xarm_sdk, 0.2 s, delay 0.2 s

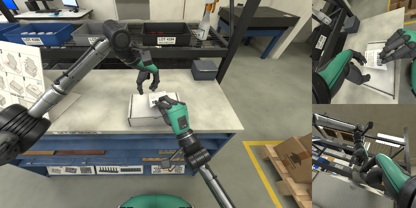R 436 -12 307, 82 52 -23, 26 2 97, 0, tips 15 40 123, 23 49 125, 6 51 125, -10 43 56, -22 41 51. L 492 36 327, -11 12 -99, -66 73 16, 38, tips 15 -20 124, 24 -73 125, 7 -73 125, -10 -40 66, -21 -40 59. Base. Head 0 42. Camera 126 -1 642, 67 0 -74, 0 -100 0
right.set_servo_cartesian([435.6, -11.7, 307.5, 103.3, -6.9, 120.9])
right.set_gripper_position(0)
right.move_thumb(14.6, 39.5, 123.0)
right.move_index(23.5, 48.9, 125.2)
right.move_middle(6.0, 51.0, 124.6)
right.move_ring(-9.9, 42.7, 55.7)
right.move_little(-21.7, 41.5, 51.3)
left.set_servo_cartesian([491.9, 35.5, 326.7, 170.6, 0.0, -138.1])
left.set_gripper_position(338)
left.move_thumb(14.9, -20.0, 124.4)
left.move_index(23.9, -73.1, 125.2)
left.move_middle(6.7, -73.3, 125.1)
left.move_ring(-10.1, -40.4, 66.2)
left.move_little(-21.0, -39.5, 59.3)
base.move(0.0, 0.0, 0.0)
head.move(0.1, 42.0)

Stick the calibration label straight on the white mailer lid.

right.set_servo_cartesian([430.0, -11.0, 296.2, 108.3, -9.9, 120.1])
right.set_gripper_position(3)
right.move_thumb(16.4, 54.9, 117.0)
right.move_index(22.9, 46.0, 123.7)
right.move_middle(5.6, 45.7, 122.1)
right.move_ring(-10.1, 42.6, 55.7)
right.move_little(-21.3, 41.0, 51.7)
left.set_servo_cartesian([493.6, 11.3, 296.4, 170.9, 0.1, -138.0])
left.move_thumb(15.0, -20.0, 124.4)
left.move_index(24.0, -73.6, 125.6)
left.move_middle(6.3, -73.6, 125.5)
left.move_ring(-10.2, -40.8, 66.3)
left.move_little(-21.3, -39.5, 59.3)
base.move(-0.1, 0.1, 0.0)
head.move(0.2, 42.0)
